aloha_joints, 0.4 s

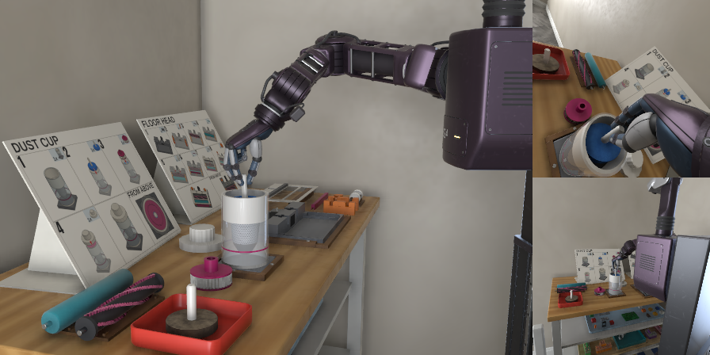R joints 106 53 -116 125 54 -59 74, 479 -136 180, 0 0 -100, 98 20 0, 4, tips 13 29 105, 20 46 106, 5 46 105, -8 36 47, -18 35 43. Torso joints 732. Base. Camera 451 968 381, -1 -98 -18, -100 1 0
[1.852, 0.919, -2.016, 2.181, 0.941, -1.026, 1.289, 0.05, 0.013, 0.029, 0.105, 0.020, 0.046, 0.106, 0.005, 0.046, 0.105, -0.008, 0.036, 0.047, -0.018, 0.035, 0.043, 0.732, 0.000, 0.000, 0.000]

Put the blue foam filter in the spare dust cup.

[1.804, 0.917, -2.024, 2.174, 0.882, -1.013, 1.312, 0.00, 0.016, 0.039, 0.102, 0.019, 0.038, 0.103, 0.005, 0.044, 0.104, -0.009, 0.037, 0.047, -0.018, 0.035, 0.043, 0.732, 0.000, 0.000, 0.000]
